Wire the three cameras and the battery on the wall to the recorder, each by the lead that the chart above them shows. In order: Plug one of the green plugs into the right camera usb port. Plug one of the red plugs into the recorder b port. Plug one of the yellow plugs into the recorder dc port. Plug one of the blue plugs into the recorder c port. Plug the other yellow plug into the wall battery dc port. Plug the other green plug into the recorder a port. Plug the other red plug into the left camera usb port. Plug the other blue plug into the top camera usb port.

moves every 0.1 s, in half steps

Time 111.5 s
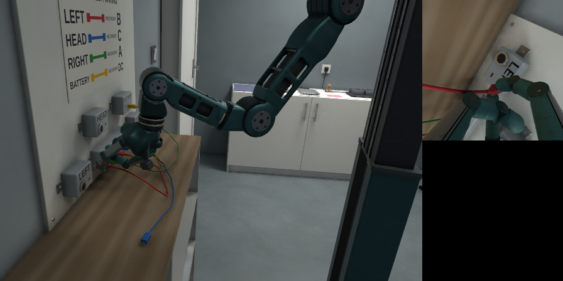C519 R444583430427568505432427504022t500529606i512507649m488507649e533552448

R498530506
R496536507499500502500
R491538510
R489536509501500503500
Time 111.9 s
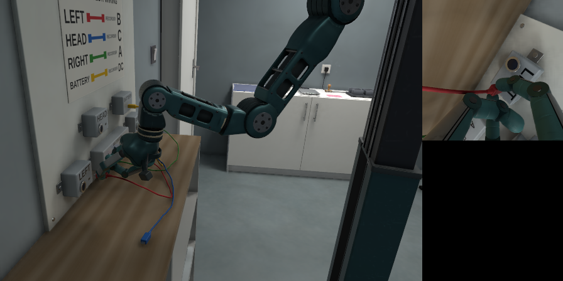C519 R443590431426568505433426504022t500529607i512507649m488507649e534553449

R486526506
R486514504
R489504503
hold
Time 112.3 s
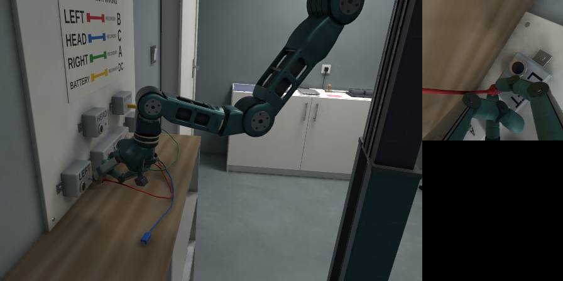C519 R440594432426567505433426504022t500529606i512507649m488507649e533552450

hold
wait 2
R500500500499500502500
R497500501
R494500500499500502500
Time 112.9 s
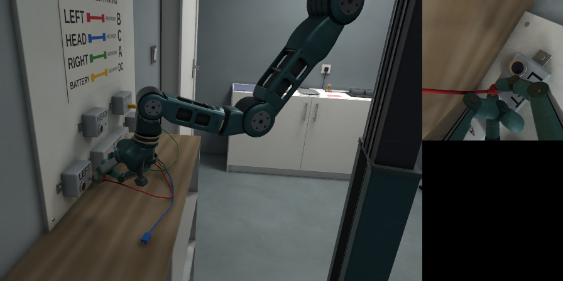C519 R440593432426567505434425504022t500529607i512507649m488507649e533552450

R491498501
R489500501
R487500502
hold
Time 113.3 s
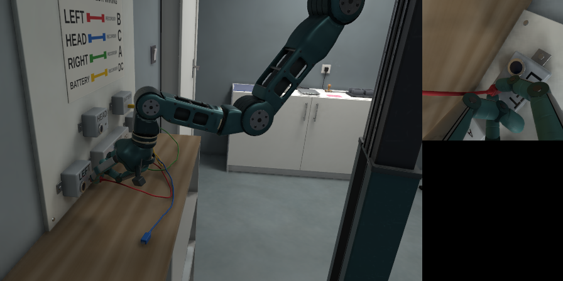C519 R439593432425566505434425504022t500529606i512507649m488507649e532551450

hold
hold
R489502503
R487502502
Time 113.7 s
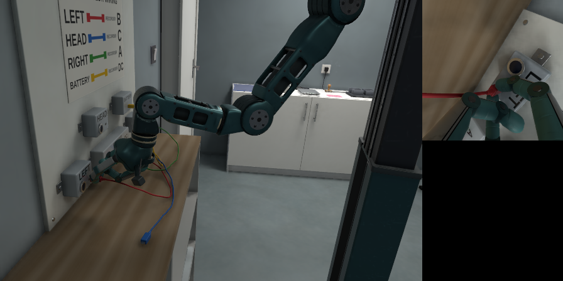C519 R438593432425566505434425504021t500529607i512507648m488507648e532551450

R482502503
R480502502
R479502502
R479502502t500500497
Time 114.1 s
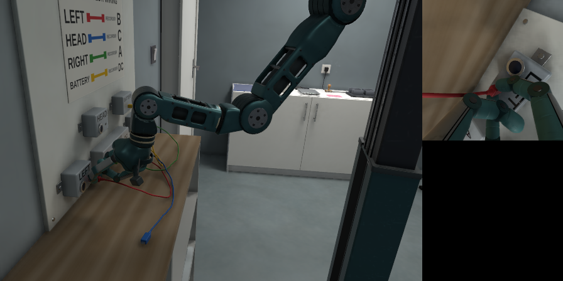C519 R437593432425566505434425504021t500529606i512507648m488507648e530550449

R482502503t500500498
hold
hold
R487500502t500500502
R493500502
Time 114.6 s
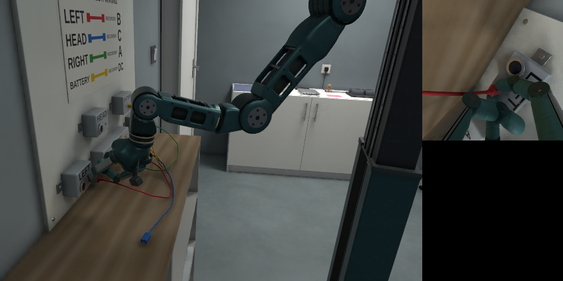C519 R437594432425566505434425504022t500530605i512507648m488507648e530550449

R497500501
R502500501
R502500501
hold
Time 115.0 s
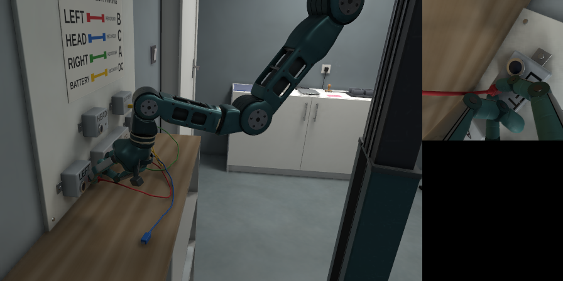C519 R438594432425566505434425504022t500530606i512507648m488507648e532551450

R500500500
hold
Rt500500498i502501498m498501498
Rt500500499i507504499m493504499
Ri507504498m493504498
Rt500500501i507504498m493504498
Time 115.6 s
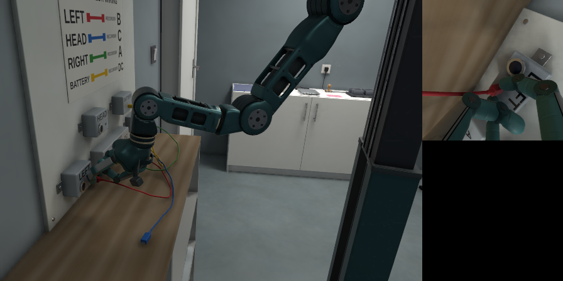C519 R437594432425566505434425504030t500530605i518510647m482510647e531551449

Ri510506502m490506502
Rt500500501i506504504m494504504
Ri501501504m499501504
Ri499499503m501499503
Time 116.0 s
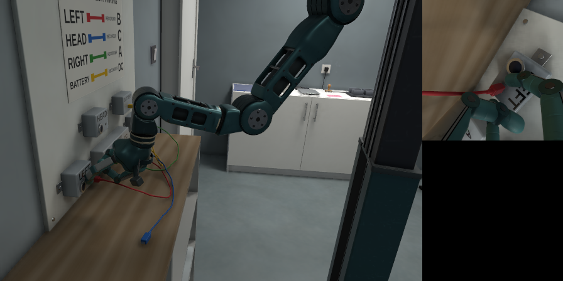C519 R438594432425566505434425504040t500530606i524514650m476514650e531551449

Ri499499502m501499502
Ri500500502m500500502
hold
hold
hold
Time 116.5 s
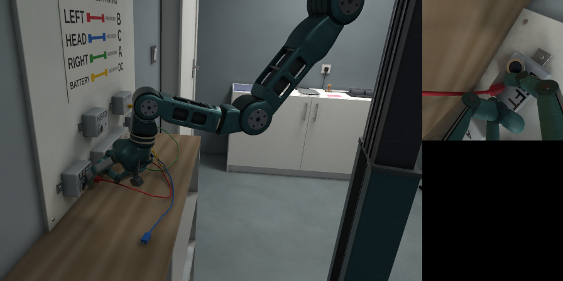C519 R438594432425566505434425504040t500530606i524514652m476514652e531551449

R512482495500498500500
R521466492500492500500
R527464488500480500500
R526476485500470500500
